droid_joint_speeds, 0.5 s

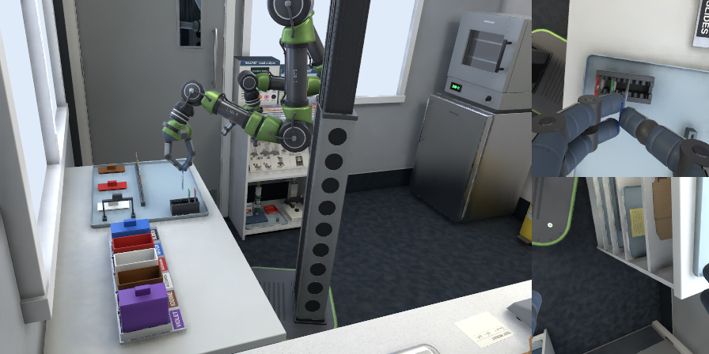R joints -12 -40 135 0 -112 -9, 224 -175 128, 35 18 -92, 87 31 39, 126, tips 0 -75 146, 12 74 147, -12 74 147. L joints -10 -14 124 -27 -85 -155, 386 233 168, -16 15 -97, 91 39 -9, 0, tips 0 7 144, 12 -6 147, -12 -7 146. Torso joints 758. Base. Camera 136 1503 746, -2 -90 -43, -100 -1 7

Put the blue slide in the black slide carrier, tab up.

[0.00, 0.00, 0.00, 0.00, 0.00, 0.00, 0.00, 0.000, 0.000, 0.000, 0.000, 0.000, 0.000, 0.000, 0.000, 0.000, -0.01, -0.03, -0.24, -0.02, 0.21, 0.14, 1.00, 0.000, 0.000, 0.000, 0.000, 0.000, 0.000, 0.000, 0.000, 0.000, 0.000, 0.000, 0.000, 0.000]
